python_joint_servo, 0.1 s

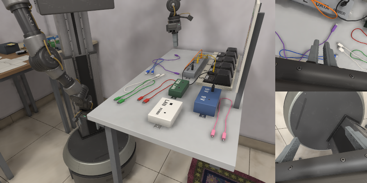R joints 21 -3 -123 39 -27 -16 8, 130 -70 506, -20 6 -98, -76 -64 11, 110. L joints 58 88 -86 135 -65 -28 -14, 284 468 955, 14 3 -99, 56 -83 6, 12. Torso joints 856. Base. Camera 1084 -253 1239, -76 43 -48, 51 86 -4
right.servo_j([0.374, -0.053, -2.153, 0.673, -0.477, -0.283, 0.147])
right.gripper.move(0.110)
left.servo_j([1.016, 1.528, -1.508, 2.363, -1.136, -0.481, -0.236])
left.gripper.move(0.012)
torso.move(0.856)
base.move(0.000, 0.000, 0.000)

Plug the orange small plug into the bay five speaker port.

left.servo_j([1.049, 1.555, -1.464, 2.331, -1.204, -0.409, 0.003])
